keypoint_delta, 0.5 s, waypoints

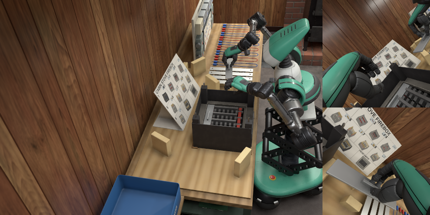R 284 1095 1680, -6 99 14, -97 -9 22, 2, tips 14 37 124, 24 54 126, 5 55 125, -10 42 56, -22 42 51. L 254 1043 1373, -38 81 44, 53 58 -62, 22, tips 15 -28 124, 20 -66 125, 4 -66 125, -13 -66 122, -27 -68 109. Base. Camera 1360, -7 63 77, 99 11 0

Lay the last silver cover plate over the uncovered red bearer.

R504497495496499500505500499t504523490i496488495m500490495r500500500l500500500 L500500501498497502503502497t500500500i500500500l500500500 B500500500
